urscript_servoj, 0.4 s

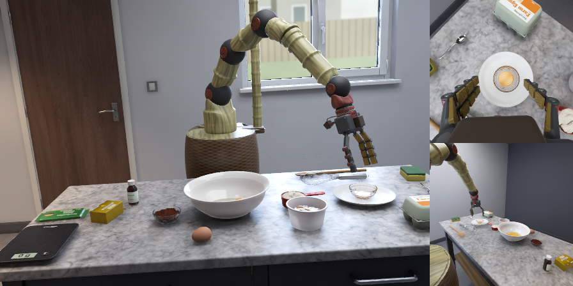R joints -37 32 21 78 2 28 -7, 638 462 1011, 27 22 -94, 67 -74 2, 108. Torso joints 296. Camera 1870 -33 1401, -98 0 -22, 2 100 -6
servoj([-0.6453, 0.5598, 0.3708, 1.3595, 0.0307, 0.4941, -0.1185])
rq_move(47)
set_torso([0.296])

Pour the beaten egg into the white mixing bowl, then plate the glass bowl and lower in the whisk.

servoj([-0.6925, 0.5344, 0.3652, 1.3827, 0.0705, 0.6067, -0.4056])
rq_move(92)
